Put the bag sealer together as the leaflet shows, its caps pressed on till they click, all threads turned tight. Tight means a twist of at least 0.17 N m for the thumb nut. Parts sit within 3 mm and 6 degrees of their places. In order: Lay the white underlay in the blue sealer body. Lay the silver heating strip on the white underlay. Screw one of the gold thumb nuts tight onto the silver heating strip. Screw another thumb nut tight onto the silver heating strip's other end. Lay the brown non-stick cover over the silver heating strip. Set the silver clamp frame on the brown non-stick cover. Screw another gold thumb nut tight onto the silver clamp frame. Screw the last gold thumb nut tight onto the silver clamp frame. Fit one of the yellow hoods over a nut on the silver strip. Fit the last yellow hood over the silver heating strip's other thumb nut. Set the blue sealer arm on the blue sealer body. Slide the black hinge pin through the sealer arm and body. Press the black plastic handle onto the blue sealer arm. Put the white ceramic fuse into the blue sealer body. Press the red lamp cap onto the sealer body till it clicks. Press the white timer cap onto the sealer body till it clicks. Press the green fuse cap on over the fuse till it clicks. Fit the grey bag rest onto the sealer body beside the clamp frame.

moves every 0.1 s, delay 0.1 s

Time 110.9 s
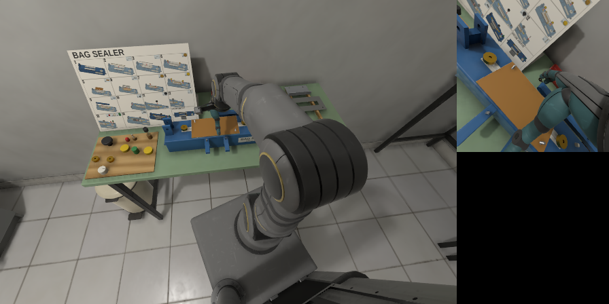C557 R487622359497598482473516595080t516476596i521613589m504611591e521545274 E475557

Rt494520508
Rt495520507i500504497
Rt498518505
Rt500512502
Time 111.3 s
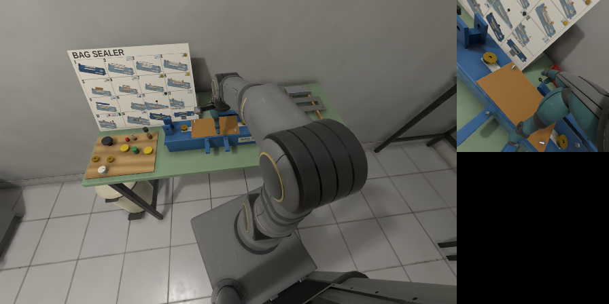C557 R487622359497598482473516595080t510495605i522618584m504611591e521545274 E475557

Rt501509501
hold
Rt500502500i500500499
Rt501499499
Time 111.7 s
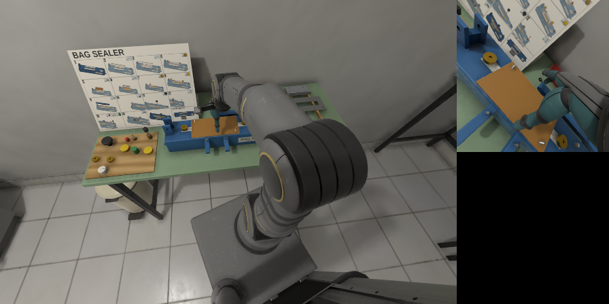C557 R487622359497598482473516595080t511506606i522618584m504611591e521545274 E475557

Rt501498500i501500500
R502499501t502497500
R510498505t502496500i500500501
R522496510t499498499
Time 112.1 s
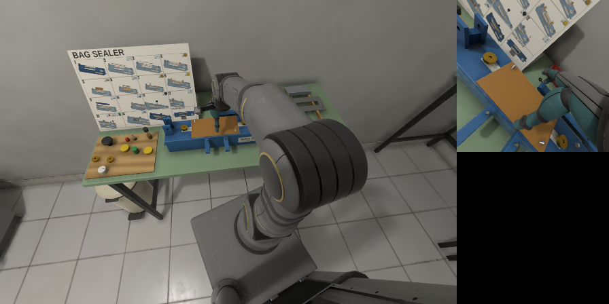C557 R487622359497598482473516595080t512504606i522619584m504611591e521545274 E475557

R537496517500501499500t498499499
R550496523t498500500i500501499
R558498527501501498500t502500500
R561499528
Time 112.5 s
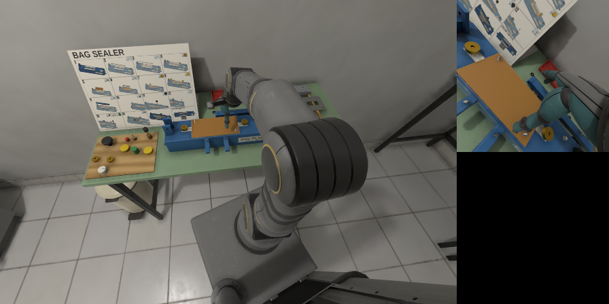C557 R500621365497598482474516595080t511502605i522619584m504611591e522545277 E475557

R561500528501501498500t501500500
R561501528t501500500
R561501528
R561501528501501498500
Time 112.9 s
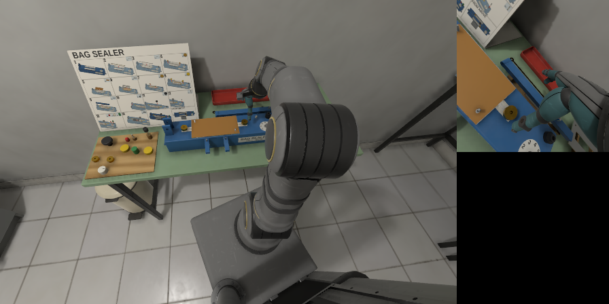C557 R524621376499599483475516595080t513502605i522619583m504611591e524546287 E475557

R561502528
R561504528501501498500
R561508528
R560511527501501498500
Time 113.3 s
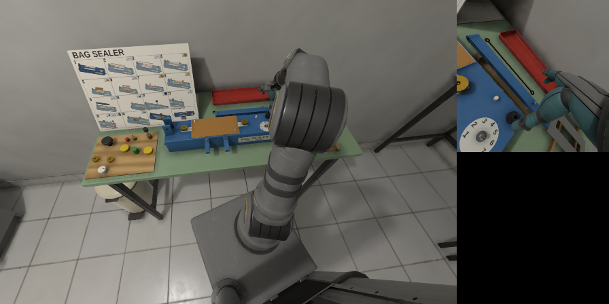C557 R542621385500599483476516596080t514502605i522619583m504611591e528549299 E475557

R559515527
R558517527501501498500
R558521527
R556524526501501498500
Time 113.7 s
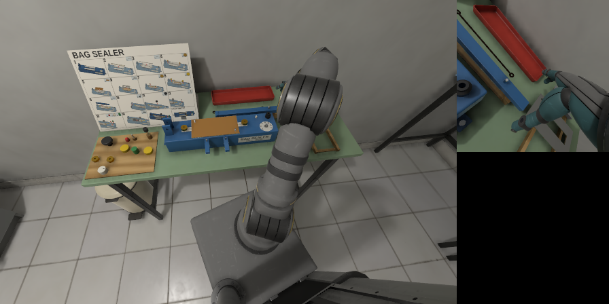C557 R565627395502599484477516596080t514502605i522619583m504611591e536558313 E475557

R555526525
R551526523501501498500
R541522519
R529517514
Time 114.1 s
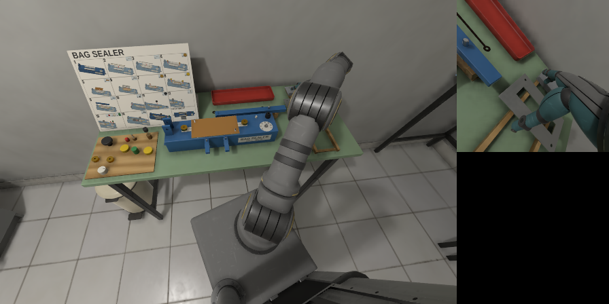C557 R583636403503599484478516596080t514502605i522619583m504611591e547572323 E475557

R516509508
hold
hold
hold
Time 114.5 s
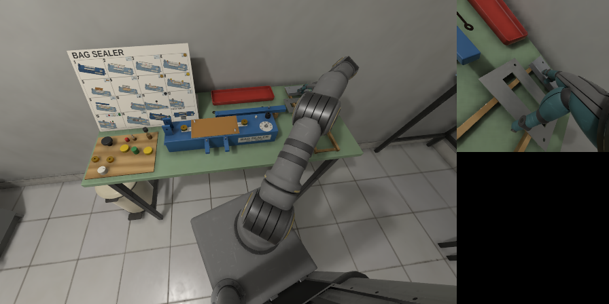C557 R588639405503599484478516596080t514502605i522619583m504611591e550577325 E475557

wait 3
R499499501
hold
hold
R499500500
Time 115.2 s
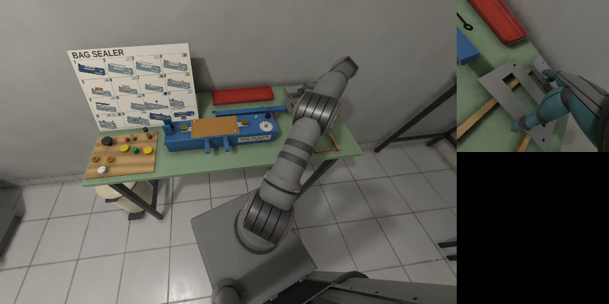C557 R587639406503599485478516596080t514502605i522619583m504611591e550577325 E475557

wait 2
R500509499500501500500t501499500i500501498
R500518499
R500522499
R500518500t501499500i500501498
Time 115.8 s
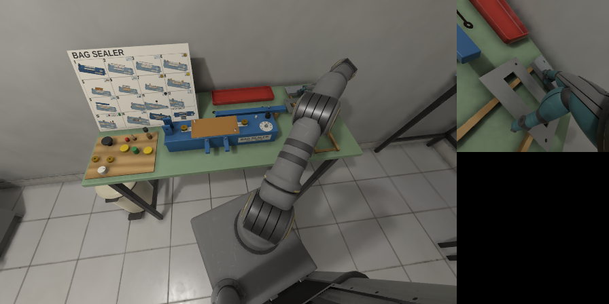C557 R588643405503599484479516596080t515501605i522618584m504611591e550577326 E475557

R500510500i500501498
Rt501499500
Ri500501498
R499500500t501499500
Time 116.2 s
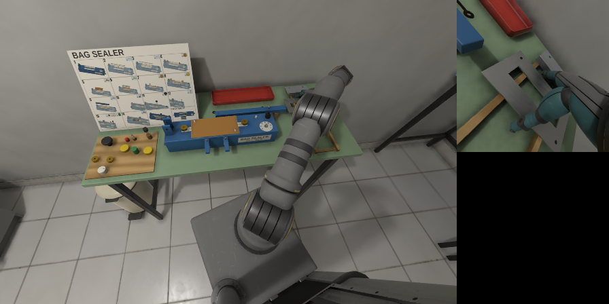C557 R588646405503599485479516596080t516500605i522617586m504611591e550578326 E475557

Ri500501498
Rt501499500
Ri500502499
Rt501499500
Rt500503501
Rt499509502
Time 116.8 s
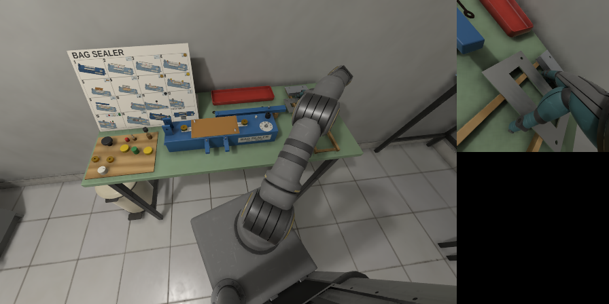C557 R587646405503599485479516596080t517499606i522617585m504611591e550578326 E475557

Rt498509501
Rt496510501
Rt496510501
Rt500509501
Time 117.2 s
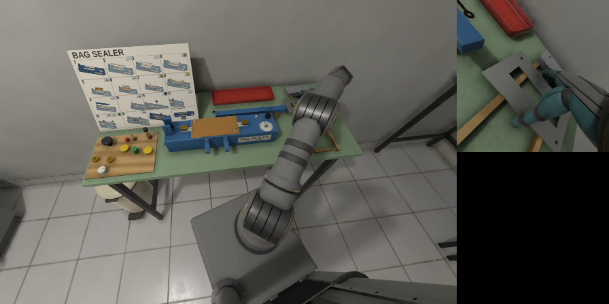C557 R587646405503599485479516596080t514509607i522618585m504611591e550578326 E475557

Rt501509501
Rt499509500
Rt495510499
Rt495510499
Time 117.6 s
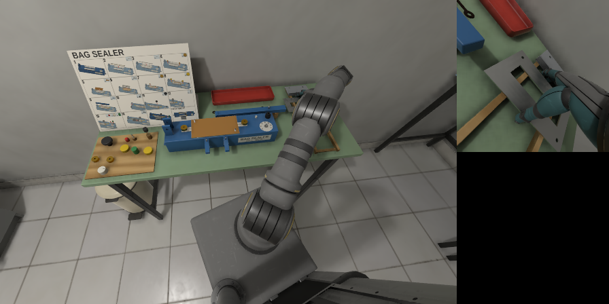C557 R587646405503599485479516596080t513515608i522618585m504613590e550578326 E475557

Rt495510499
Rt500508500m500496502
Rm499495503
hold
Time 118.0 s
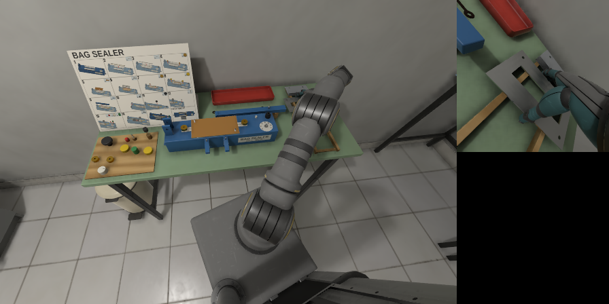C557 R587646405503599484479516596080t509518607i522618584m503615589e550578326 E475557

R500499501
R500498501
R500495500
R500487500
R498476499
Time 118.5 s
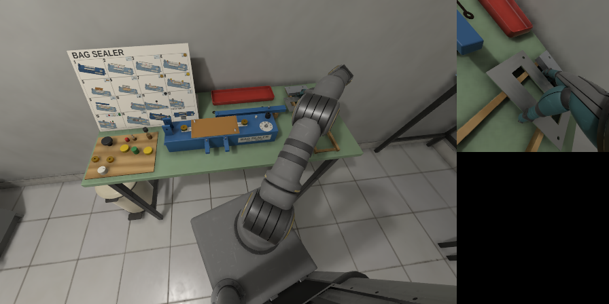C557 R588645405503599484479516596080t510518607i522618584m502615589e550578326 E475557

R490463496
R479454491
R465456484500499500500
R454463478
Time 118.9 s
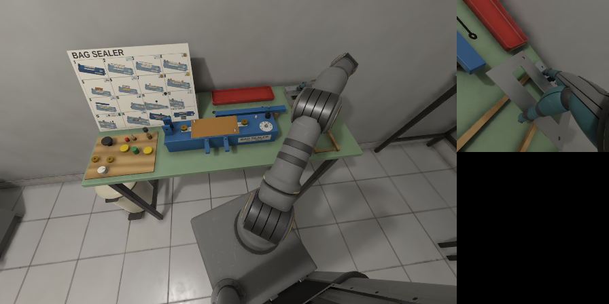C557 R582631403503599485479515597080t510518607i522618584m502615589e545569321 E475557

R446470474
R443474473499499500500
R441479472
R440485472499499501500
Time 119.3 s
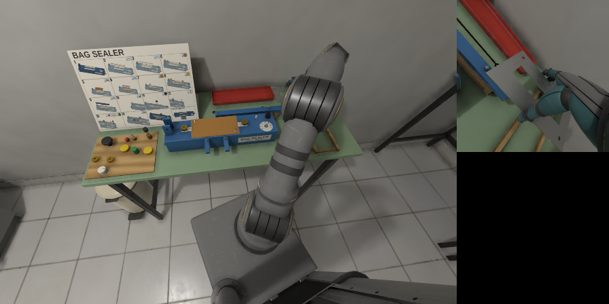C557 R560621392504599485478516596080t510518607i522618584m502615589e534555309 E475557

R439491472499499501500
R439496472
R439498471499499501500
R439499471
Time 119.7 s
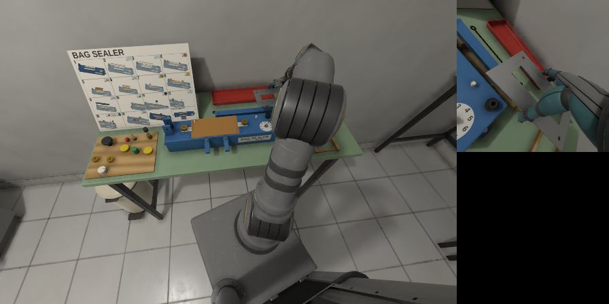C557 R542620383503599484477516596080t510518607i522618584m502615589e526548295 E475557

R439498471499499501500
R439499472
R439498472499498500500
R439499472
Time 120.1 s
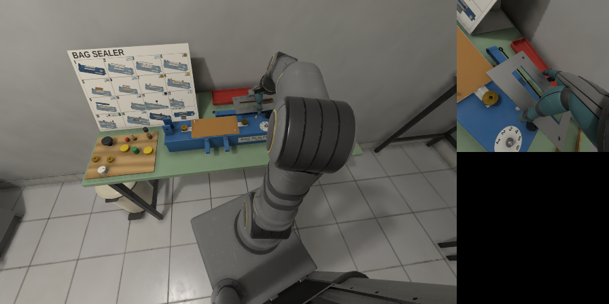C557 R521619373503599484476516596080t510518607i522618584m502615589e523545282 E475557

R439499471
R440501472499499501500
R441505472
R445510474
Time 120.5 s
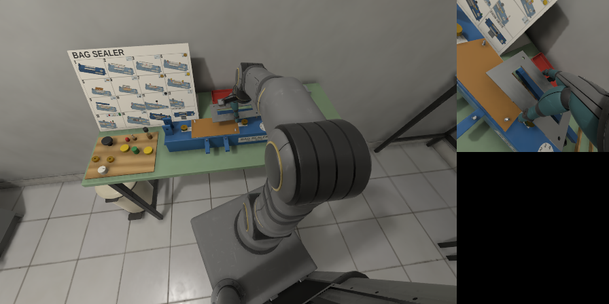C557 R500620363503599483475517595080t510518607i522618584m502615589e522545274 E475557

R456513480
R470513487
R485509494
hold
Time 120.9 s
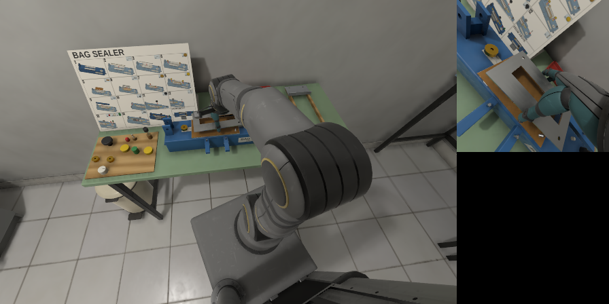C557 R487624357503599483474517595080t510518607i522618584m502615589e521545273 E475557

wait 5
R501500501
hold
hold
R498502499499503501500
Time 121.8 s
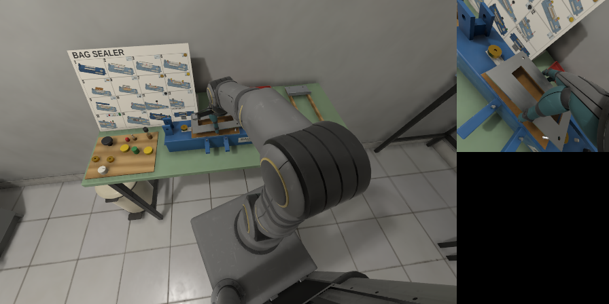C557 R487624357503599483474517595080t510518607i522618584m502615589e521545273 E475557

R495504498499506501500
R495506498499506501500
R497507500
R500507501
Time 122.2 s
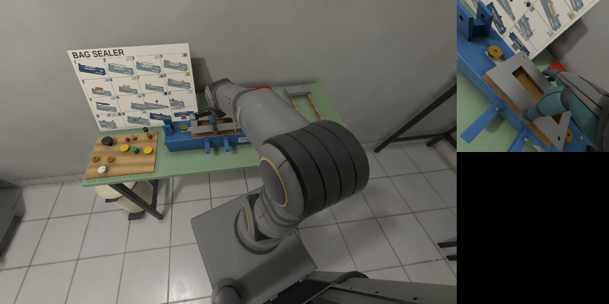C557 R486626356501598482479518596080t510518607i522618584m502615589e521545274 E475557

R500507501
R500506500
R500505500501500500500
R500504500503500500500
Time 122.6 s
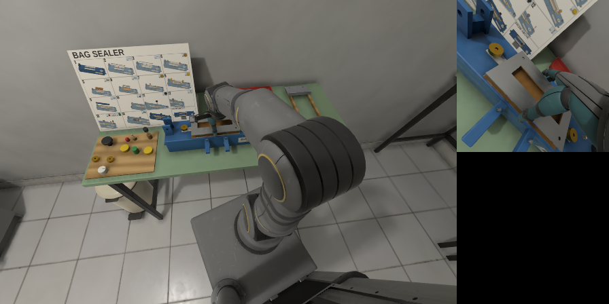C557 R486629356501598482480518596080t510518607i522618584m502615589e521545275 E475557

R500504500504500500500
hold
hold
hold
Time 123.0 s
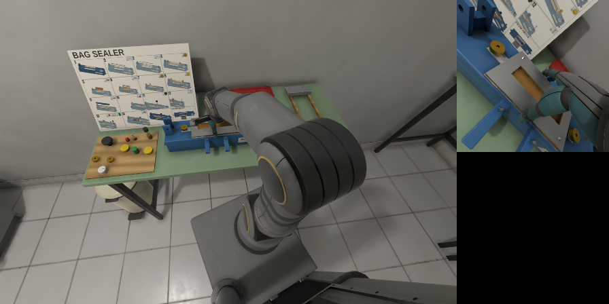C557 R485630356501599485480514597080t510518607i522618584m502615589e521545274 E475557

Rt503505500m500496502
Rt501502500m500499501
Rt500499500i500500499m500501500
Rt499499500i500501498m500499500
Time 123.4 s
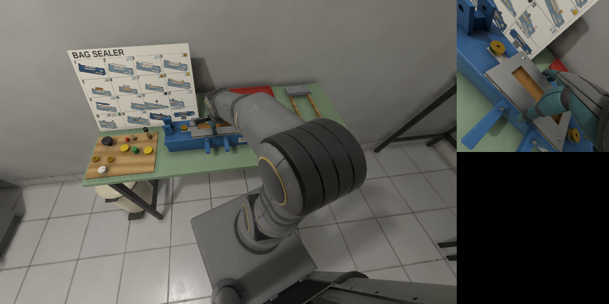C557 R485630356501599486480514597080t511517607i522618584m502616589e521545274 E475557

Rt499498500i500503497m500499500
Rt500498499i500503496
Rt500498498i499500500m500499501
Rt501494497i498495505m501497502
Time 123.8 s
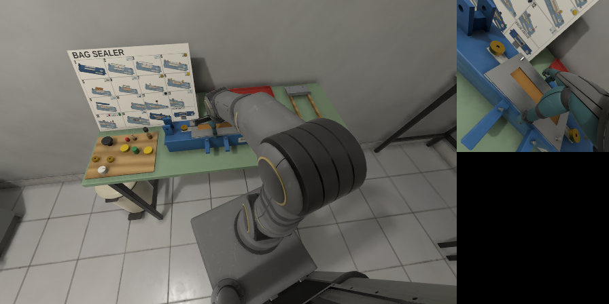C557 R485630356501599486480514597080t511515606i521620582m502615589e521545274 E475557

R500500502t502488497i497493506m501496502
R500500504t501483498i497493506m501495503
R500500505t501477498i498495504m501494503
R500500505t500474493i499497502
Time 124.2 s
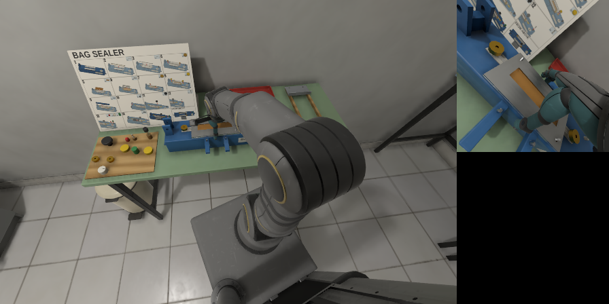C557 R485630358501599486480514597080t512494604i518612589m503611591e520545275 E475557

R500500505t501472487i500498501
R500499504t499479486m501497501
R500494503t500487490
R500487501m500501499
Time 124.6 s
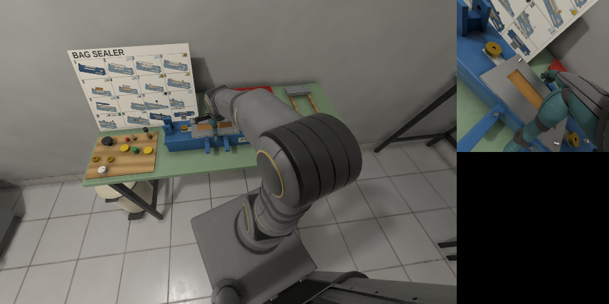C557 R485629359501599486480514597080t512470590i518611589m504608592e520545276 E475557

R500481501m499503499
R500478500
R500484501
R500491501
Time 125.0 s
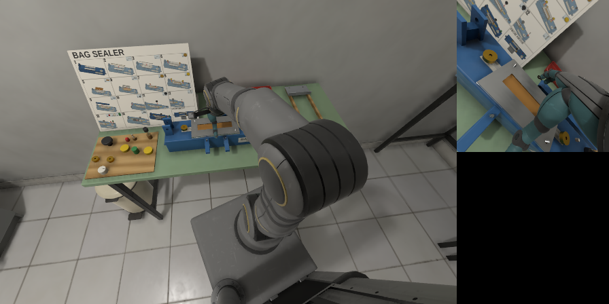C557 R485622359501599486480514597080t513469589i518611589m503610591e521545273 E475557

hold
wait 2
Ri499499501m500499500
Rt500504504i498494506m500484506
Rt500511509i496487511m500450502
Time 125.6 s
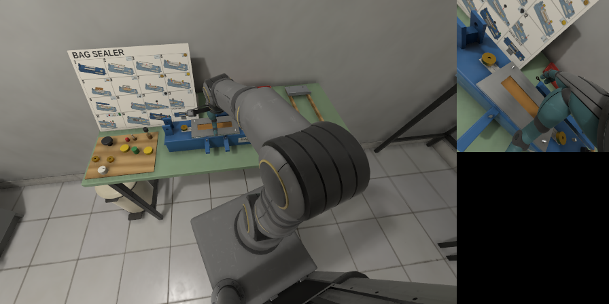C557 R485622359501599486480514597080t513469590i517609591m503607592e521545273 E475557

Rt502516512i496482513m501434481
Rt501516510i497483510m502446467
Rt501512506m502473472
Rt499506503m501492486
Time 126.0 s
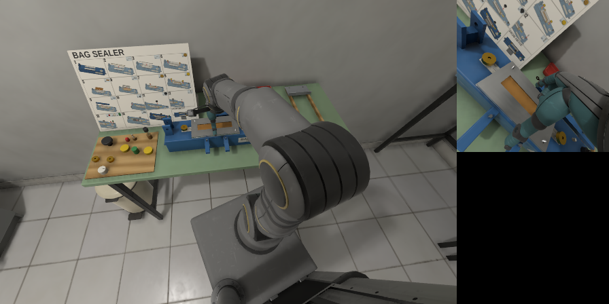C557 R485622359501599486480514597063t514488603i513589604m505538567e521545273 E475557

Rm500498495
Rm500499497
R495497499t499506502i499495501
R487493497t500511502i500489501
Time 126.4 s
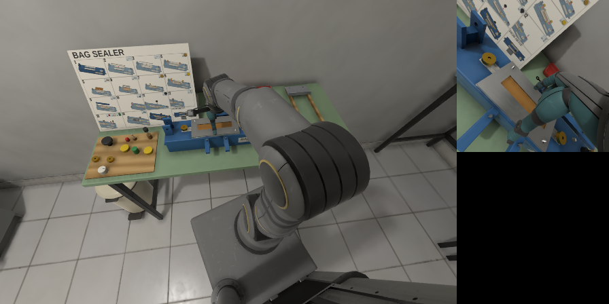C557 R484622359501599486480514597055t513492604i513583606m505537563e521545273 E475557

R473486494501499500500t500513501i500488500
R460481491502498500500t500511500i500492499
R449477489502497500500t500509499i500493499
R443477487502497500500t500509500
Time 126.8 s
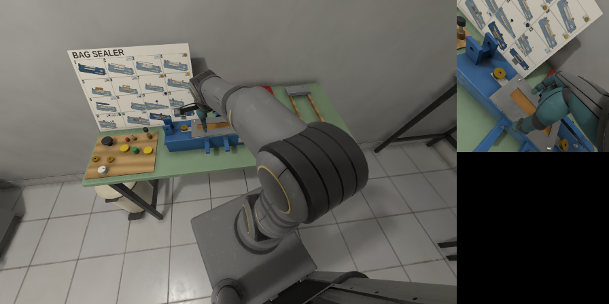C557 R473616356501599487478513597037t513505605i513573605m505537563e520545273 E475557

R440481486502496500500t500505500i500495500
R439486486503496501500t500504500i500497500
R438492485t500501500i500497500m500500499
R438498485502497501500t501510499i501488499m500500498
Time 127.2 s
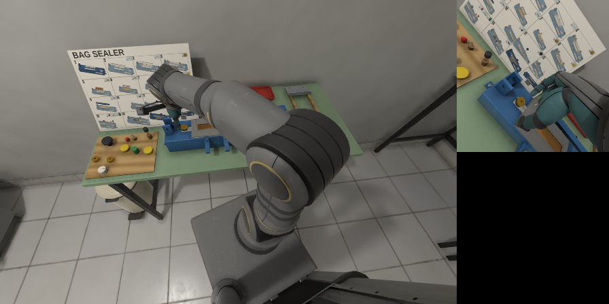C557 R449610350502600490474510596028t513511605i513567605m505537562e517545279 E475557

R438505486502497501500t500501500i500498500m500500499
R439513486503496501500i500502500
R441519487503496501500m500500501e474514541
R443525486503497501500
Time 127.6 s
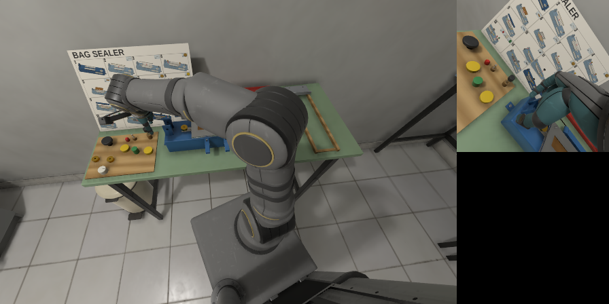C557 R431614346502600493470507595026t513512605i513566605m505537562e510548292 E475557

R445528487502497501500
R445530486502497501500
R445530487503496501500
R445531487503496501500
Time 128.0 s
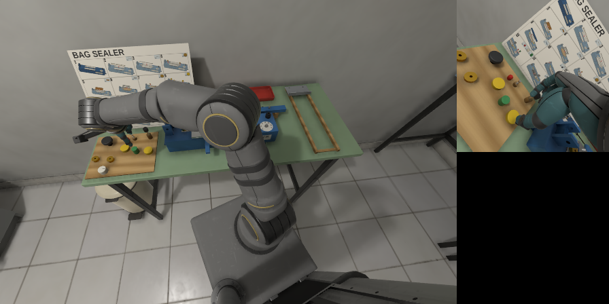C557 R409625340502600496466504594027t513512605i513567605m505537562e496557303 E475557

R446531487503496502500
R448531488503497501500
R456528490502497501500
R469524493502498501500
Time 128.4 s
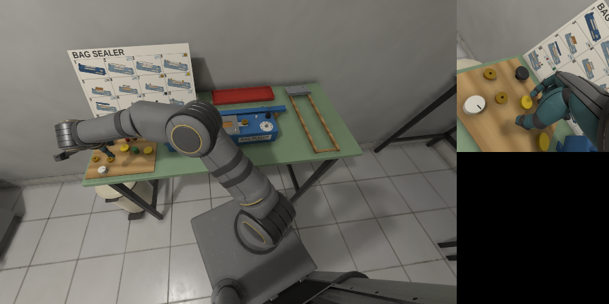C557 R393634336501600499463502593027t513512605i513567605m505537562e480569305 E475557

R483517497
hold
hold
hold
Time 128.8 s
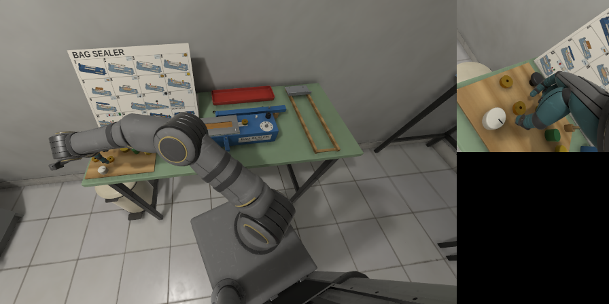C557 R388639335500600500462500593027t513512605i513567605m505537562e476573304 E475557

hold
hold
R501499500
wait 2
R501505500t500506500i500495500
R501512500
R501516500t500506500
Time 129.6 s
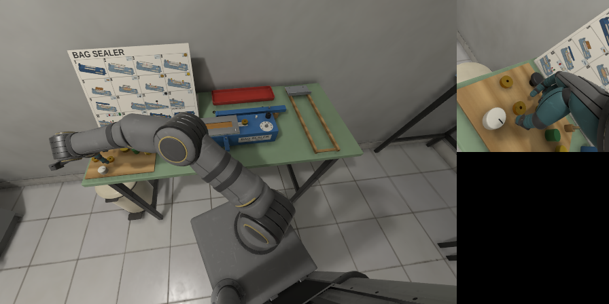C557 R388640335500600500462500593022t513515605i513563605m505537562e476573304 E475557

R501515500t500505500i500496500
R501510501500499500500t500504500i500496500
Rt500504500i500496500
R501500501t500505500i500496500
